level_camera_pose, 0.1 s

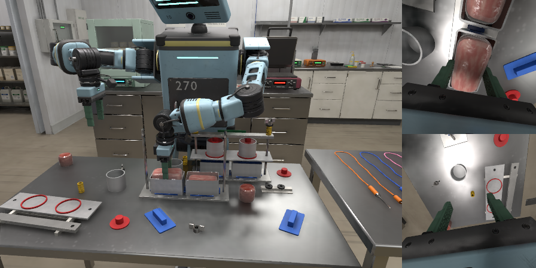R -374 279 894, 0 100 0, -7 0 -100, 69. L -131 495 904, 0 100 0, -7 0 -100, 57. Base. Camera 587, 0 35 94, 100 0 0
R406570474500600500493500400069 L467624476500600500493500400057 B500500500

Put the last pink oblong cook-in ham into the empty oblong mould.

R407570474 L467623476500600500493500400069
